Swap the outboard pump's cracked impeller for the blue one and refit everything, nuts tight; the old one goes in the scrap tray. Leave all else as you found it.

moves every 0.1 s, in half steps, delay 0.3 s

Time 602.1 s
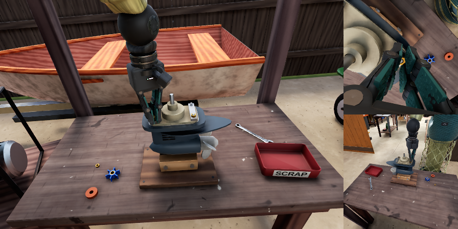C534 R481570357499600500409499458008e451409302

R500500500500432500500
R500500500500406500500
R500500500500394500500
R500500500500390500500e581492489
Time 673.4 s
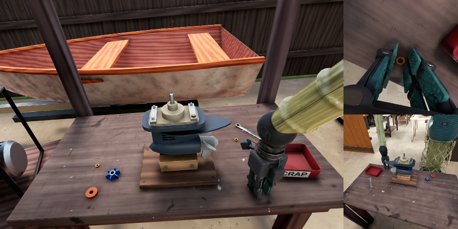C534 R557629336500600500596500526022e575470273

R500486500
R500466500
R497436499500506500500e506460465
R495412498500514500510e506448453
R492396502500518500500e501438452
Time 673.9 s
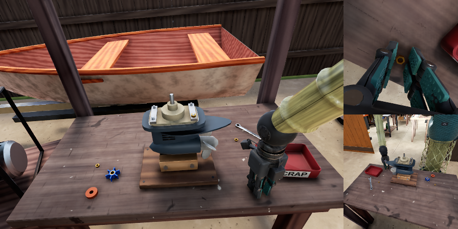C534 R558628336500600500596500526021e575470273

R490392506500522500500e495434455
R483392510498526501500e489434460
R476392511498526501500e484434468
R468394513497528499500e479436475
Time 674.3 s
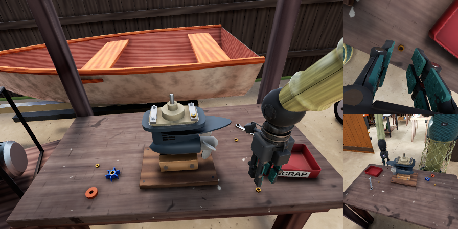C534 R557611336500600501598500518031e576459264

R460396518499530498500e473436485
R450404525500530500500e466438496
R441412530498530501500e461440508
R432424533498530501500e455446523
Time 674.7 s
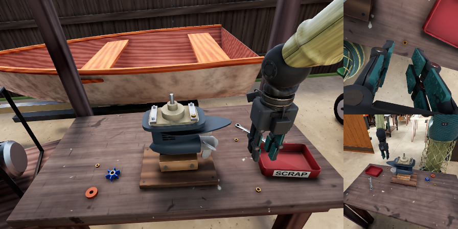C534 R552588338500600501600500498031e573445256

R421434539500528500500e450448533
R413450541498526501500e444456547
R405464544498526501500e440462556
R405480544500524500500e438472562
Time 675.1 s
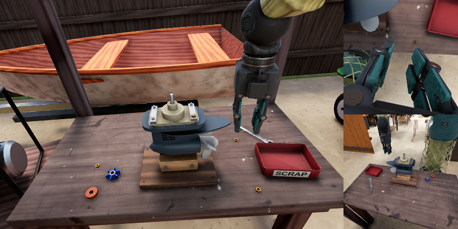C534 R540569344500600501597500475031e564431257

R411492542500520500500e441480563
R435504531501512502500
R461514520501508502500
R483512507
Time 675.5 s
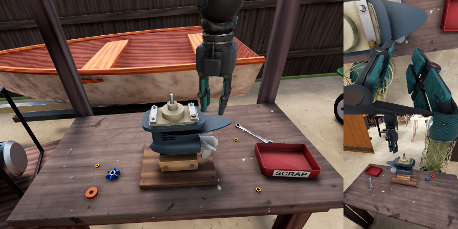C534 R520560353500600500590500457031e550422269

R497504502
hold
hold
R500516500500500500487
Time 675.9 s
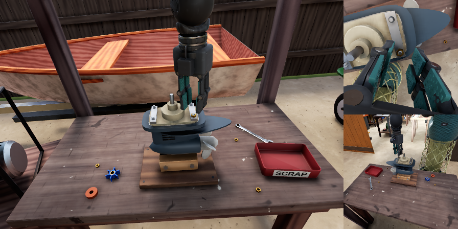C534 R510562357500600500587500451031e543421277

R498530501
R498536501500498500500
R498532501e504518516
R499520498e507512508
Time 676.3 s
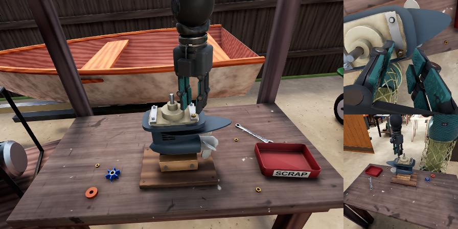C534 R510563357500600500587500451031e543422278

Re504504503
hold
hold
hold
